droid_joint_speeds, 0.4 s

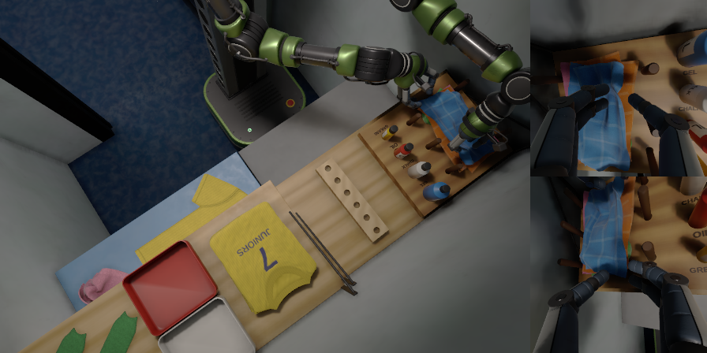R joints -34 19 91 39 -51 106, 611 191 428, 55 33 -77, 5 -93 -36, 26, tips 0 -22 145, 12 22 147, -12 21 146. L joints 2 50 50 34 -94 75, 791 201 424, 29 9 -95, -18 -97 -15, 26, tips 0 22 145, 12 -21 146, -12 -21 147. Torso joints 815. Base. Camera 700 -405 1376, -16 10 -98, 57 82 0

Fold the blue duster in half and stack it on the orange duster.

[0.05, -0.03, 0.19, 0.09, -0.13, 0.05, 0.79, 0.000, 0.000, 0.000, 0.000, 0.000, 0.000, 0.000, 0.000, 0.000, 0.04, -0.06, 0.29, 0.08, -0.11, 0.16, 0.80, 0.000, 0.000, 0.000, 0.000, 0.000, 0.000, 0.000, 0.000, 0.000, 0.000, 0.000, 0.000, 0.000]
